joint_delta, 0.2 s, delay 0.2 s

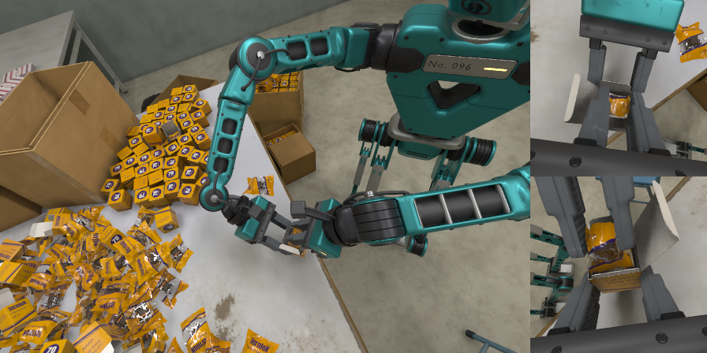R joints -66 141 25 66 8 70 -116, 528 -251 800, -4 76 -65, 100 5 0, 44. L joints 90 -13 -86 45 -71 59 -36, 524 -229 855, 3 -64 -77, -100 -4 0, 22. Torso joints 32. Camera 701 -123 1378, -45 -37 -81, -42 89 -17

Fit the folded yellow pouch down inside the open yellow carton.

R500500500500500500500496 L500500500500500500500521
